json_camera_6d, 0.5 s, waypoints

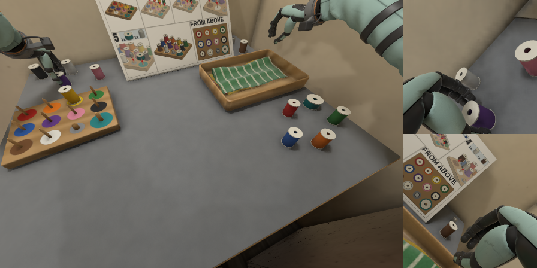R 235 -311 493, -14 28 95, -38 -90 21, 14, tips 13 26 104, 17 53 105, 4 53 105. L -447 -183 488, 0 60 80, 40 73 -55, 42, tips 13 -12 104, 18 -66 105, 3 -66 106. Base. Head 0 28. Camera 315, 0 -60 -80
{"right": {"position": [0.235, -0.311, 0.493], "rotation": [-0.916, 0.325, -0.236, -0.376, -0.902, 0.214], "gripper": 0.014, "thumb": [0.013, 0.026, 0.104], "index": [0.017, 0.053, 0.105], "middle": [0.004, 0.053, 0.105]}, "left": {"position": [-0.447, -0.183, 0.488], "rotation": [0.917, -0.317, 0.243, 0.400, 0.734, -0.549], "gripper": 0.042, "thumb": [0.013, -0.012, 0.104], "index": [0.018, -0.066, 0.105], "middle": [0.003, -0.066, 0.106]}, "base": [0.000, 0.000, 0.000], "head": [0.000, 0.489]}

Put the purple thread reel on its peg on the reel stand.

{"right": {"position": [0.235, -0.311, 0.493], "rotation": [-0.916, 0.325, -0.237, -0.375, -0.902, 0.214], "gripper": 0.014, "thumb": [0.013, 0.026, 0.104], "index": [0.017, 0.053, 0.105], "middle": [0.004, 0.053, 0.105]}, "left": {"position": [-0.447, -0.183, 0.488], "rotation": [0.916, -0.318, 0.243, 0.400, 0.734, -0.549], "gripper": 0.030, "thumb": [0.013, -0.018, 0.104], "index": [0.018, -0.060, 0.105], "middle": [0.003, -0.059, 0.106]}, "base": [0.000, 0.000, 0.000], "head": [0.000, 0.489]}
